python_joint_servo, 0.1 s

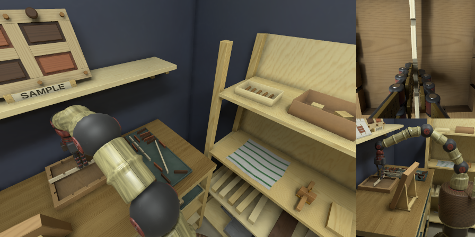R joints 12 32 17 66 2 64 -82, 730 -138 72, 0 3 -100, 94 -35 0, 7. Torso joints 123. Base. Camera 22 113 771, 38 -71 -59, -88 -48 1
arm.servo_j([0.207, 0.564, 0.302, 1.154, 0.030, 1.116, -1.434])
arm.gripper.move(0.007)
torso.move(0.123)
base.move(0.000, 0.000, 0.000)

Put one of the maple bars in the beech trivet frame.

arm.servo_j([0.207, 0.559, 0.308, 1.162, 0.031, 1.106, -1.434])
arm.gripper.move(0.000)
